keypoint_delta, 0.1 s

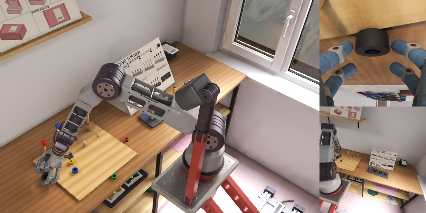R -439 1388 1084, -45 86 -23, 57 8 -82, 52, tips 18 -34 147, 18 34 146, -18 34 146, -18 -34 146. Base. Camera 1425, 4 65 76, 100 -6 0

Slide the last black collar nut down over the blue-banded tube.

R499502499497500504502500497t500499500i500502500m500502500r500498500 B500500500
